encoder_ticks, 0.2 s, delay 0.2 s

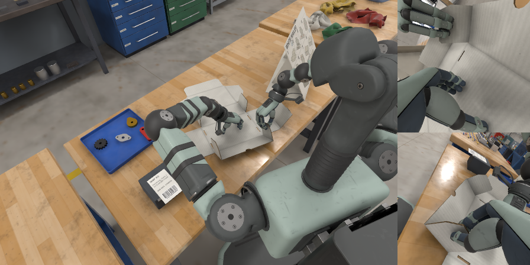R joints 133 33 29 106 7 -49 -83, 408 -123 73, -30 1 -95, 2 100 0, 0, tips 14 33 104, 16 43 104, 5 43 105, -11 44 103. L joints 111 20 55 93 22 -21 -97, 495 -12 14, 10 -1 -99, 2 100 -1, 65, tips 11 0 105, 16 -80 105, 3 -76 105, -10 -81 102. Torso joints 617. Base. Camera -117 311 814, 62 -17 -76, -34 -94 -7
3564,2423,2379,3252,2125,1486,1100,0,14,33,104,16,43,104,5,43,105,-11,44,103,3307,2276,2677,3110,2295,1810,939,65,11,0,105,16,-80,105,3,-76,105,-10,-81,102,617,0,0,2048

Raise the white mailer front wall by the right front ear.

3464,2373,2402,3092,2106,1373,1121,0,15,52,94,16,33,100,4,36,101,-10,39,101,3293,2273,2670,3102,2291,1808,932,62,12,-3,105,18,-78,105,3,-79,105,-10,-81,102,616,0,0,2048
